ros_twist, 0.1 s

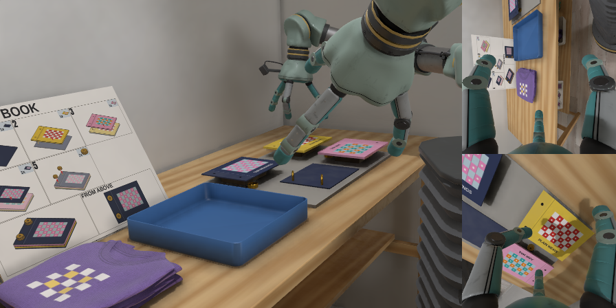R 468 -604 130, 13 7 -99, -35 -93 -12, 123, tips 0 -21 146, 81 47 141, -81 47 141. L 406 289 283, 33 -66 -68, -91 -2 -41, 142, tips 0 82 147, 71 -41 147, -71 -41 147. Base. Camera 441 946 411, 13 -96 -24, -99 -12 -5

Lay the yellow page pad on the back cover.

right_twist: {linear: {x: 0.014, y: -0.011, z: -0.038}, angular: {x: 0.19, y: 0.14, z: -0.19}}
right_gripper: {position: 0.122}
right_thumb: {thumb_x: 0.000, thumb_y: 0.000, thumb_z: 0.000}
right_index: {index_x: 0.000, index_y: 0.000, index_z: 0.000}
right_middle: {middle_x: 0.000, middle_y: 0.000, middle_z: 0.000}
left_twist: {linear: {x: 0.000, y: 0.000, z: 0.000}, angular: {x: 0.00, y: 0.00, z: 0.00}}
left_gripper: {position: 0.142}
left_thumb: {thumb_x: 0.000, thumb_y: 0.000, thumb_z: 0.000}
left_index: {index_x: 0.000, index_y: 0.000, index_z: 0.000}
left_middle: {middle_x: 0.000, middle_y: 0.000, middle_z: 0.000}
cmd_vel: {linear: {x: 0.000, y: 0.000}, angular: {z: 0.00}}
